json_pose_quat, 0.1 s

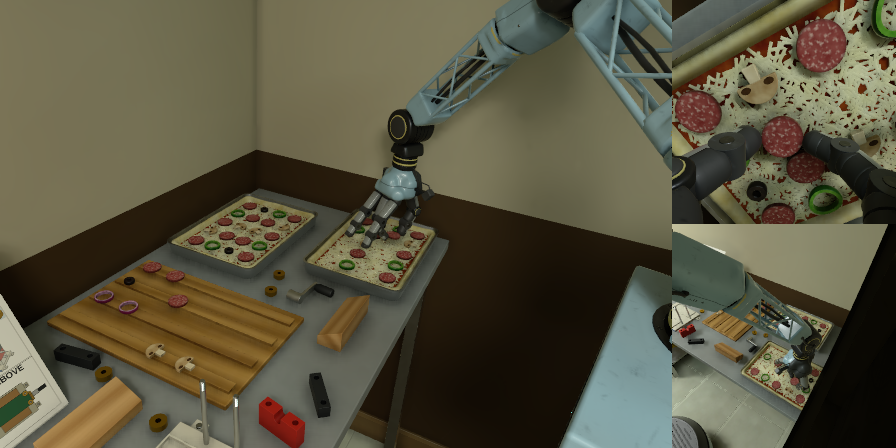R 701 -425 930, 1 3 -100, 30 95 3, 34, tips 0 -31 176, 30 112 166, 0 26 177, -30 117 163. Camera 175 573 1515, 51 -72 -46, -79 -61 8
{"arm": {"position": [0.701, -0.425, 0.930], "rotation": [0.002, 0.153, 0.988, 0.013], "gripper": 0.034, "thumb": [0.000, -0.031, 0.176], "index": [0.030, 0.112, 0.166], "middle": [0.000, 0.026, 0.177], "ring": [-0.030, 0.117, 0.163]}}

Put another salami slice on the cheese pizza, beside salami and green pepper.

{"arm": {"position": [0.701, -0.425, 0.928], "rotation": [0.003, 0.152, 0.988, 0.013], "gripper": 0.036, "thumb": [0.000, -0.032, 0.176], "middle": [0.000, 0.027, 0.177], "ring": [-0.030, 0.118, 0.164]}}
